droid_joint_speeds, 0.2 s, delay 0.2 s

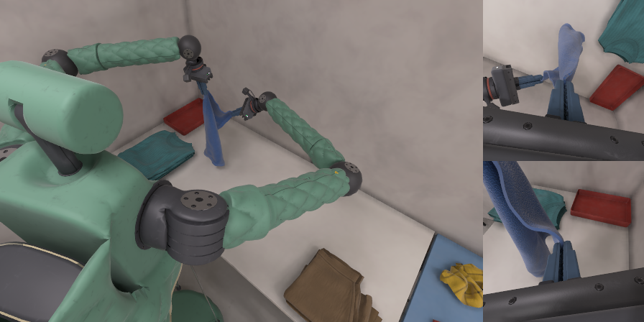R joints 65 43 -71 93 111 -49 -63, 857 -73 324, 11 82 -57, 98 0 19, 3. L joints 94 35 -85 108 88 -87 -121, 760 30 489, 16 -11 -98, 25 97 -7, 2. Torso joints 863. Base. Camera -163 -420 1124, 65 20 -73, 29 -96 0

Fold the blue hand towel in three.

[0.31, -0.13, -0.14, -0.14, -0.17, -0.47, -0.06, 0.96, 0.01, 0.10, -0.02, 0.08, -0.05, 0.10, -0.07, 1.00, -0.002, 0.000, 0.000, 0.00]
